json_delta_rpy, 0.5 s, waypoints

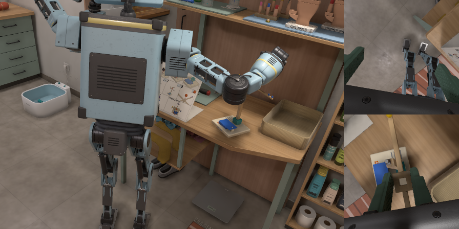R 114 -636 274, 39 26 -88, 55 -83 0, 27. L 380 261 357, 0 0 -100, 0 -100 0, 110. Base. Camera -1281 -305 900, 85 4 -53, 10 -99 8

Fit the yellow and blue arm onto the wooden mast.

{"right": {"position": {"x": 4.5, "y": 26.4, "z": -2.4}, "rotation": {"roll": 0.0, "pitch": 0.0, "yaw": 0.5}, "grip": 0.19}, "left": {"position": {"x": -0.1, "y": 0.1, "z": 0.1}}}
